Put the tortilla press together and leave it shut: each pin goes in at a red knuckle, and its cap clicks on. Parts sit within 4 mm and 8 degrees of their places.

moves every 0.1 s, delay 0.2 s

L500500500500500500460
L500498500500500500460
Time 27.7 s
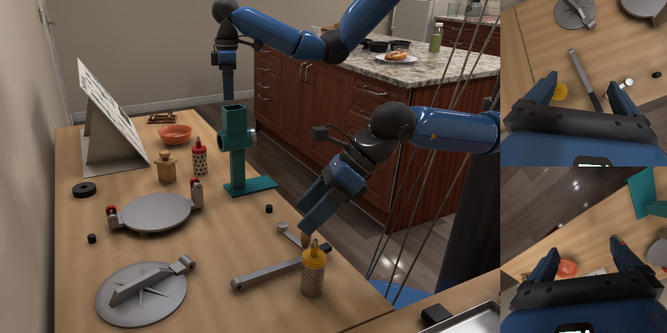C527 R485587531500600500507500400094e561553532 L526608397436576489508521597094e638572430

L501495500500500500460
L502490500
L503485501
L504482501500500500460
L504481501500500500473
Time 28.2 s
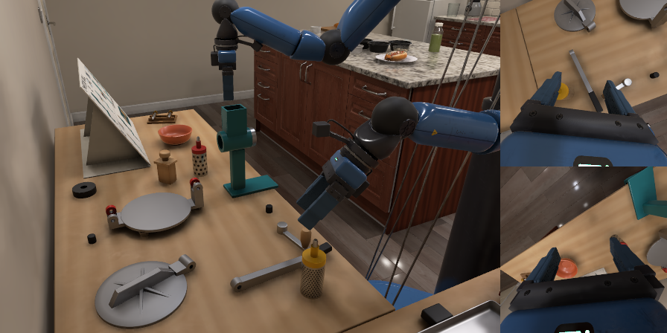C527 R485587531500600500507500400094e561553532 L526606397436576489508521597080e638572430

L503484500
L501489500
L500494500
hold
hold
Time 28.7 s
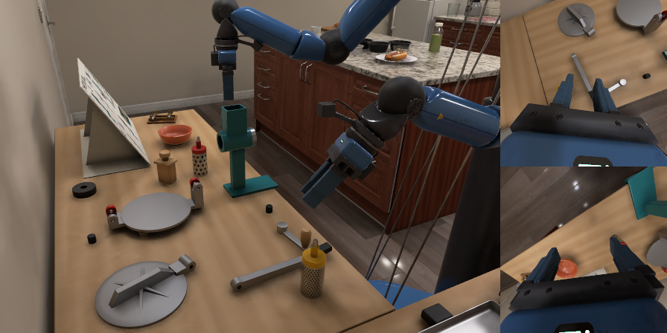C527 R485587531500600500507500400094e561553532 L528597398436576489508521597038e638572430

hold
B501500499
B505499498
B510499496
B514498494
B518497492
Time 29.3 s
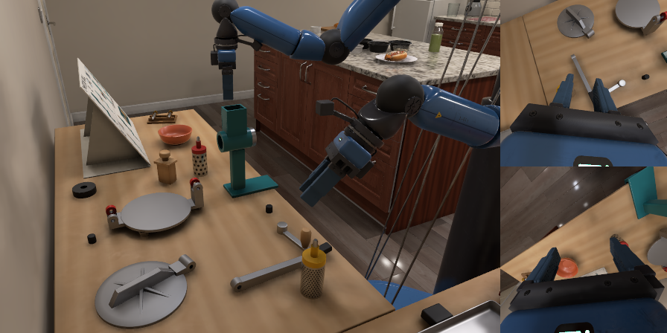C527 R485587531500600500506500400094e561553532 L526596398436576489509521597038e637572430

B523496490
B527496489
B529496488
B531495486
B534495485
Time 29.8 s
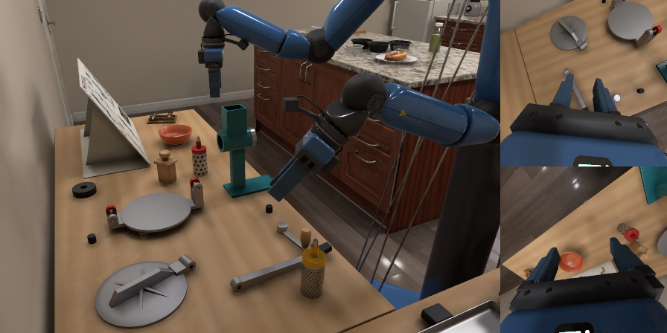C527 R474587538500600500503500400094e551553536 L511597403436576492512521597038e624572431

B535495485
B536495484
B536494484
B536494485
B534495486
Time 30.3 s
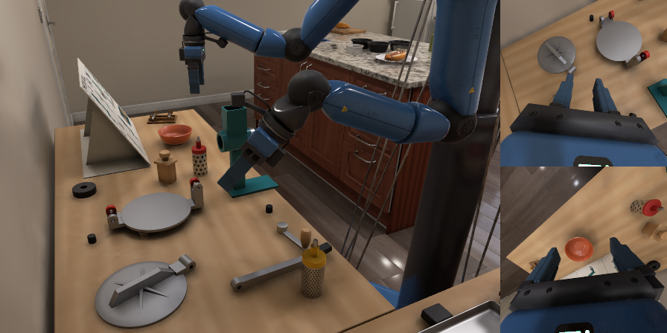C527 R458587550500600500497500400094e536553542 L487597413435576495518521596038e603572433

B532495486
B529495487
B527496488
B524497489
B520497491
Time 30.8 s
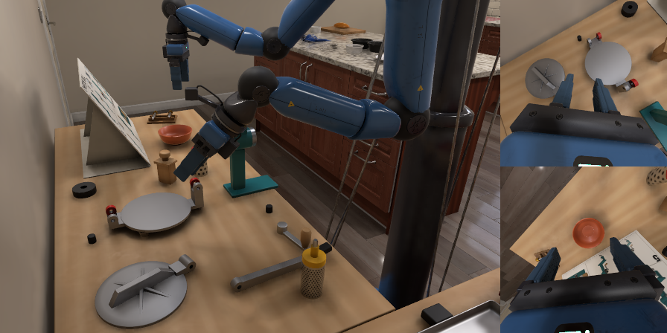C527 R444587561500600500492500400094e521553550 L466597423435576499523521595038e582572438

B515498494
B511499496
B506499497
hold
hold
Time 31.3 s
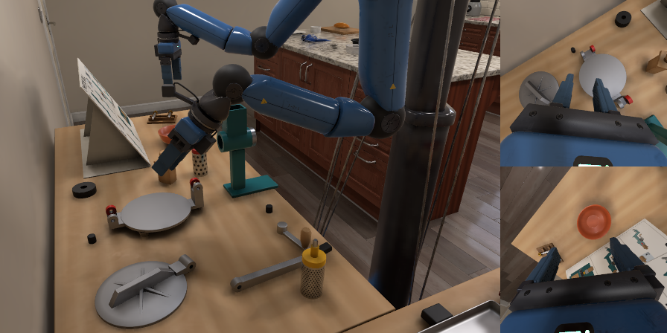C527 R437587567500600500489500401094e513553554 L455597429435576500526521594038e571572440

hold
hold
hold
L499501498499502499500
L499502496499506499500
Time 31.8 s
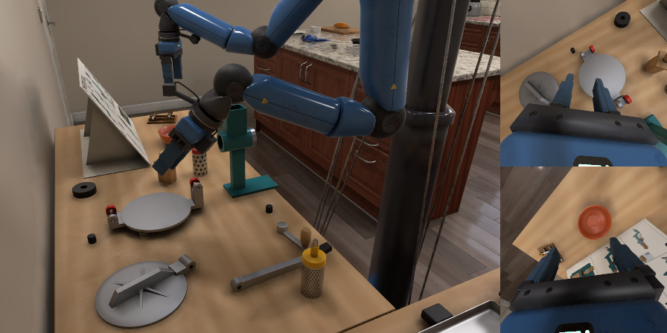C527 R438587567500600500489500401094e513553555 L456597429435576501526521594038e570572440

L499503493498510499500
L499504491497514498500
L499506489497516497500
L499507488497517497500
L498506487496517497500
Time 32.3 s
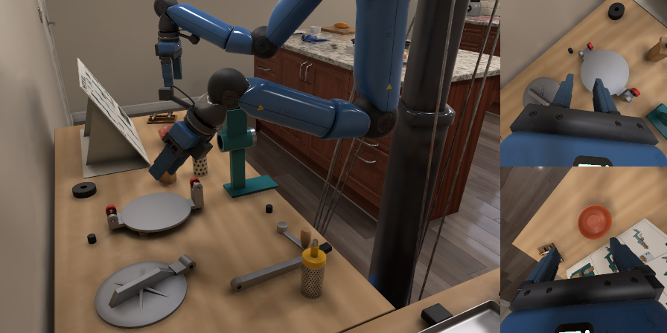C527 R438587567500600500489500401094e513553555 L455598425438578509543524587038e567573441

L498506487496517497500
L499507488496517497500
L500507488496517497500
L500506487497517497500
L499506487497517497500
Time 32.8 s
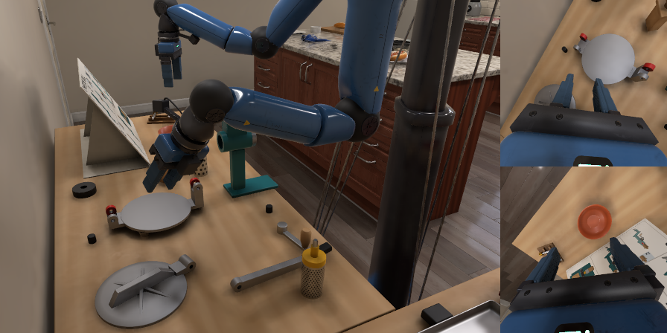C527 R438587567500600500489500401094e513553555 L454602419448582522570526567038e557573438

L499507487496517496500
L499507487496517496500
L500506487496517497500
L500506487496517497500
L500506487496517497500
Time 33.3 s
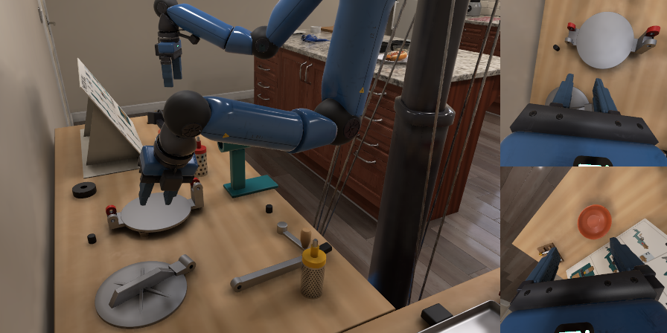C527 R438587567500600500489500401094e513553555 L454606411462587532589524539038e545572432

L500506486496517497500
L500506486496517497500
L499506486496517497500
L499507486496517497500
L500507486496517497500
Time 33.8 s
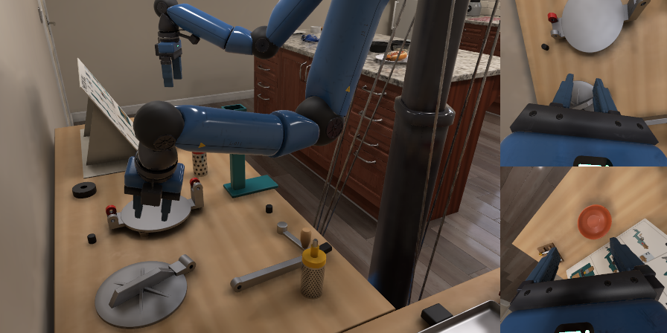C527 R438587567500600500489500401094e513553555 L454610404478591535598521506038e535570425

L500506486496517496500
L500505485496517497500
L500506485496517497500
L500506485496517497500
L499506485496517497500
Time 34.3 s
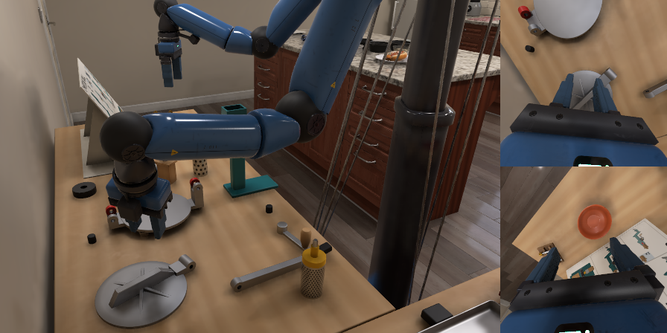C527 R438587567500600500489500401094e513553555 L454614396495594533595514473038e525565419

L500506485496517497500
L500506485496517497500
L499506485496517497500
L499505485497517497500
L499504486497515497500
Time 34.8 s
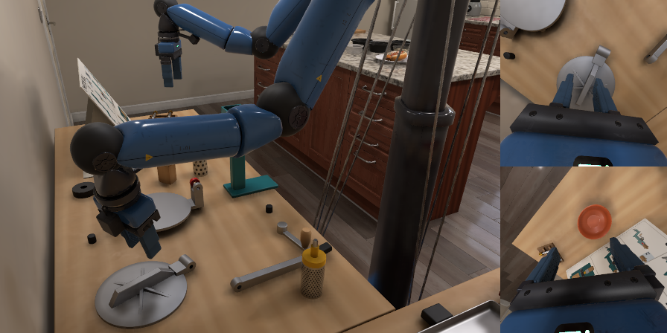C527 R438587567500600500489500401094e513553555 L453617387511596525582506442038e517560414

L500503490497511498500
L500502494498507499500
L500501497
hold
hold
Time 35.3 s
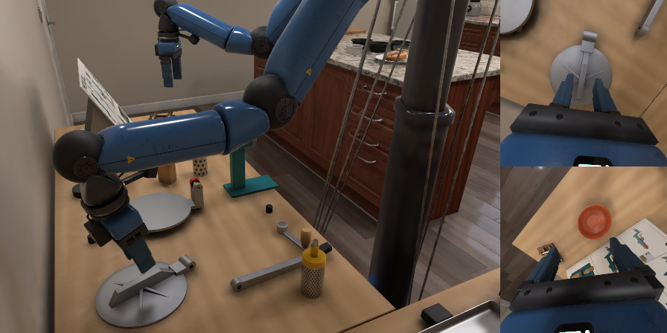C527 R438587567500600500489500401094e513553555 L453619382519596518567500426038e511556411

hold
L500500500500501500500
hold
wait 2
L500504501
L500509501
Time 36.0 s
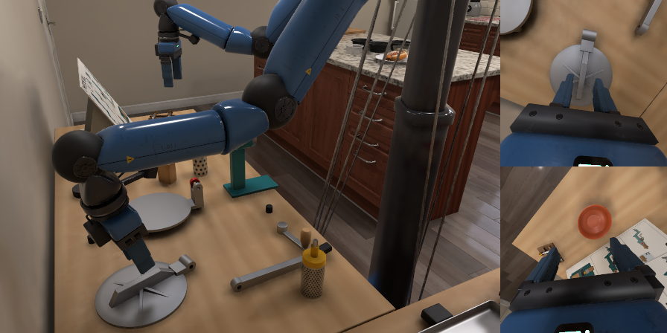C527 R438587567500600500489500401094e513553555 L453619382519596518567500426038e511556411

L500516501
L500520501499500500500
L501520501
L501516501
L501511500500500501500
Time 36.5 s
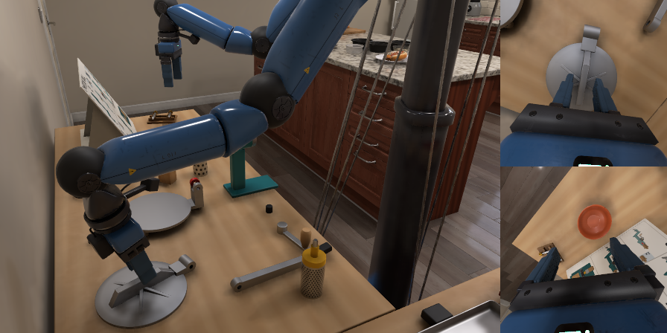C527 R438587567500600500489500401094e513553555 L453627382520597517567499426038e510555411

L500506500
hold
hold
hold
hold
L501500500500500500462
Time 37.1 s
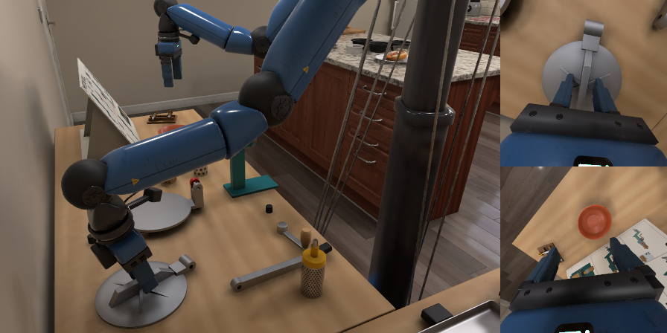C527 R438587567500600500489500401094e513553555 L453632382519597517567500426038e509555411

hold
hold
hold
hold
hold
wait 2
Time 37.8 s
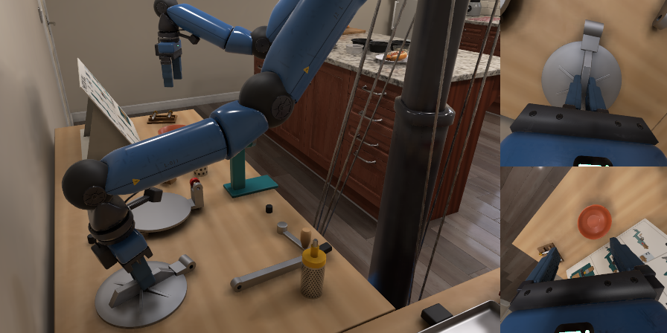C527 R438587567500600500489500401094e513553555 L453632382519597517567500426014e509555411

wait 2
L500494500
L500489500
L499481501500502500500
L500476502500505500500
L500477504500510500500
L500484506500515500500
L500490507500517500500
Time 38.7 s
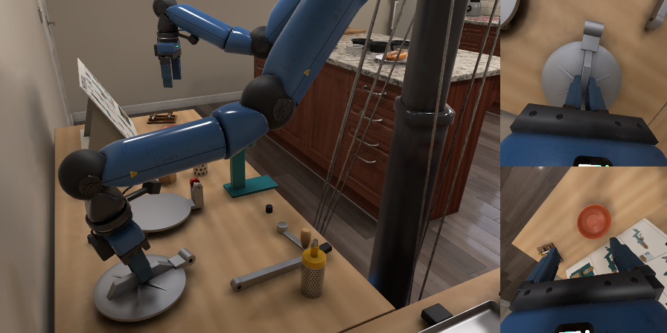C527 R437587567500600500489500401094e513553555 L453626383520597516564500423014e511556412

L500494508500518500500
L500495507500518500500
L501495508500518500500
L501494508500518500500
L500493508500518500500
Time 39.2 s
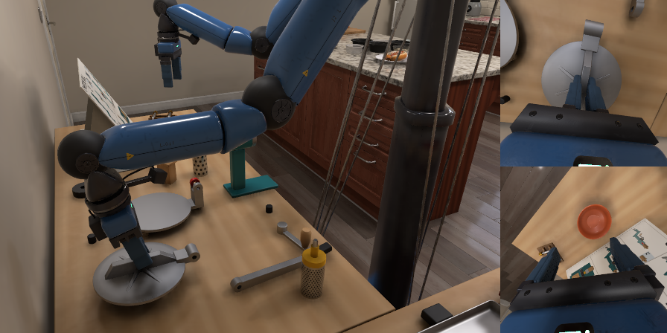C527 R437587567500600500489500401094e513553555 L453623386524597509536500407014e511557416

L500493507500518500500
L500494507500518500500
L500495508500518500500
L500494508500518500500
L500494508500518500500
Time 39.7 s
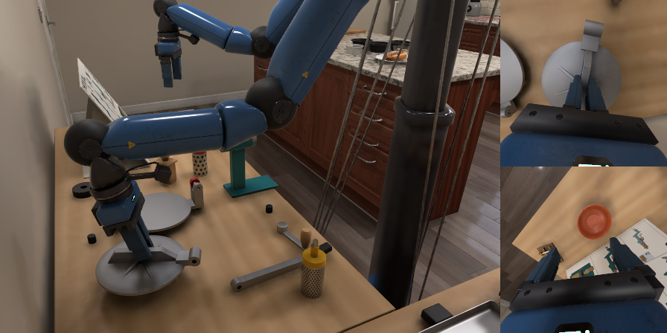C527 R438587567500600500489500401094e513553555 L453622390525597500501500400014e512559420

L500494508500518500500
L500494507500518500500
L499494508500518500500
L499494508500518500500
L499494508499518500500
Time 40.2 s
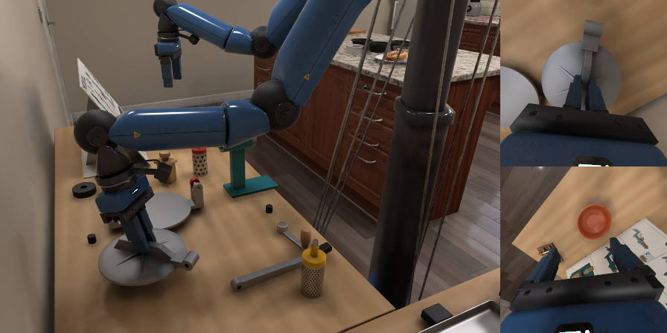C527 R437587567500600500489500401094e513553555 L452621394524597492470500405014e515562424

L499494508499518500500
L500495508500518499500
L500495508500518499500
L499494508500518500500
L499494508500518500500
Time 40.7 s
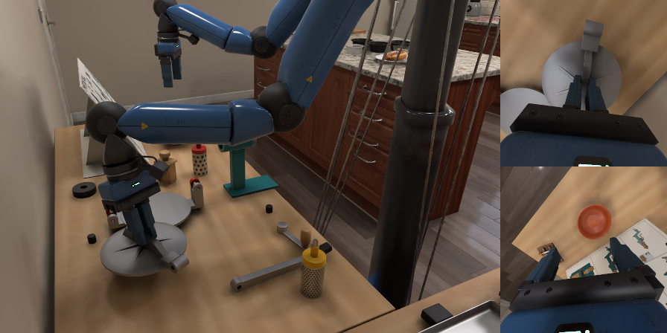C527 R437587567500600500489500401094e513553555 L452620398520597483436500423014e518564428

L500494508500518500500
L499494508500518500500
L499494509500518500500
L499494509499518500500
L499494509499518501500
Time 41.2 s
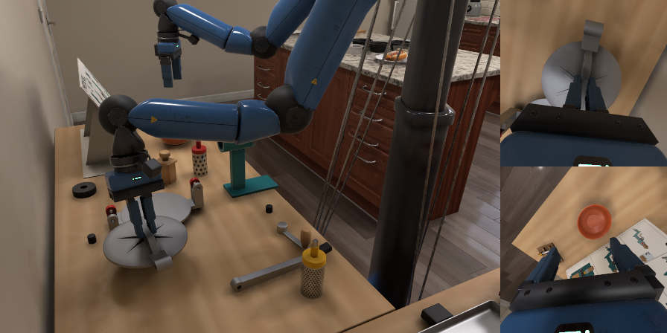C527 R437587567500600500489500401094e513553555 L451619402513597478413500451014e522566431

L500494509500518501500
L500494508500517500500
L499494508500518500500
L499494509500518500500
L499494509499518500500
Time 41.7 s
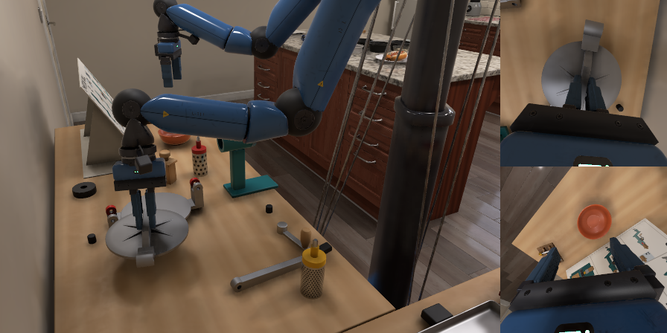C527 R437587567500600500489500401094e513553555 L450618407504597475401500484014e527568434

L499494509499518500500
L499494509500518500500
L499494509500518500500
L500494510500518500500
L500494510500518501500
